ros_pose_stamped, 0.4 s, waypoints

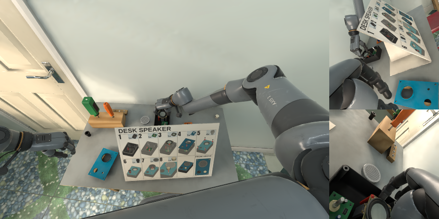R 597 -96 52, 13 -3 -99, 39 92 2, 32, tips 17 12 124, 26 76 125, 6 44 66, -13 42 58. L 388 330 195, 0 -1 -100, -25 97 -1, 0, tips 24 -32 124, 25 -60 125, 6 -35 77, -12 -33 67. Base. Head -11 54. Camera 122 -14 760, 57 -12 -81, -20 -98 0
right_pose: {position: {x: 0.5972, y: -0.0960, z: 0.0522}, orientation: {x: 0.201, y: 0.977, z: -0.001, w: 0.067}}
right_gripper: {position: 0.0321}
right_thumb: {thumb_x: 0.0169, thumb_y: 0.0116, thumb_z: 0.1236}
right_index: {index_x: 0.0262, index_y: 0.0763, index_z: 0.1248}
right_middle: {middle_x: 0.0056, middle_y: 0.0441, middle_z: 0.0657}
right_ring: {ring_x: -0.0135, ring_y: 0.0422, ring_z: 0.0578}
left_pose: {position: {x: 0.3884, y: 0.3296, z: 0.1945}, orientation: {x: 0.127, y: -0.992, z: 0.005, w: 0.002}}
left_gripper: {position: 0.0000}
left_thumb: {thumb_x: 0.0242, thumb_y: -0.0321, thumb_z: 0.1241}
left_index: {index_x: 0.0247, index_y: -0.0601, index_z: 0.1249}
left_middle: {middle_x: 0.0056, middle_y: -0.0351, middle_z: 0.0768}
left_ring: {ring_x: -0.0124, ring_y: -0.0327, ring_z: 0.0674}
base: {forward: 0.0000, left: 0.0000, turn_left: 0.000}
head: {pan: -0.200, tilt: 0.948}

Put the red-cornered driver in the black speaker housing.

right_pose: {position: {x: 0.5972, y: -0.0963, z: 0.0566}, orientation: {x: 0.201, y: 0.977, z: -0.002, w: 0.067}}
right_gripper: {position: 0.0350}
right_thumb: {thumb_x: 0.0169, thumb_y: 0.0096, thumb_z: 0.1236}
right_index: {index_x: 0.0262, index_y: 0.0783, index_z: 0.1248}
right_middle: {middle_x: 0.0056, middle_y: 0.0441, middle_z: 0.0656}
right_ring: {ring_x: -0.0134, ring_y: 0.0422, ring_z: 0.0577}
left_pose: {position: {x: 0.3884, y: 0.3295, z: 0.1946}, orientation: {x: 0.127, y: -0.992, z: 0.005, w: 0.002}}
left_gripper: {position: 0.0003}
left_thumb: {thumb_x: 0.0241, thumb_y: -0.0322, thumb_z: 0.1241}
left_index: {index_x: 0.0248, index_y: -0.0600, index_z: 0.1249}
left_middle: {middle_x: 0.0056, middle_y: -0.0353, middle_z: 0.0768}
left_ring: {ring_x: -0.0128, ring_y: -0.0331, ring_z: 0.0671}
base: {forward: 0.0002, left: 0.0000, turn_left: 0.000}
head: {pan: -0.198, tilt: 0.947}
